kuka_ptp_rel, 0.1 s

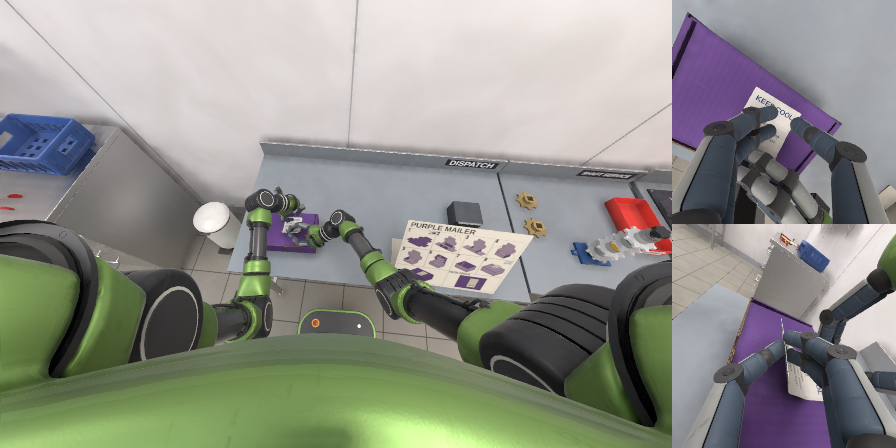R joints -30 16 56 56 -77 -32, 460 214 119, 21 94 -28, 82 -1 57, 0, tips 0 -6 145, 12 8 146, -12 7 147. L joints 8 0 96 40 -73 105, 536 212 130, 18 0 -98, 49 -86 9, 14, tips 0 16 145, 12 -15 147, -12 -15 146. Torso joints 777. Base. Camera 96 5 962, 44 3 -90, 7 -100 0

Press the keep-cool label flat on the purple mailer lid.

R: GRIP(0.6)
L: PTP_REL {A1 0.12, A2 -0.01, A3 -0.96, A4 0.24, A5 0.66, A6 -0.75}
L: GRIP(14.3)
